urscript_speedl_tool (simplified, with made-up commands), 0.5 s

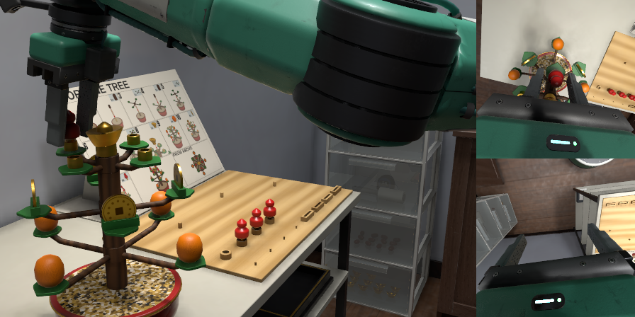R 390 88 1368, 0 100 0, -42 0 -91, 110. L -211 151 647, -20 98 8, 39 0 92, 42. Base. Camera 431, 0 28 96, 100 1 0

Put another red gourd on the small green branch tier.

right: speedl(in_tool([0.000, 0.000, 0.000, 0.00, 0.00, 0.00]), a=5)
right: rq_move(0)
left: speedl(in_tool([-0.026, 0.018, -0.077, 0.01, -0.07, 0.02]), a=5)
left: rq_move(158)
set_base([0.000, 0.000, 0.000])
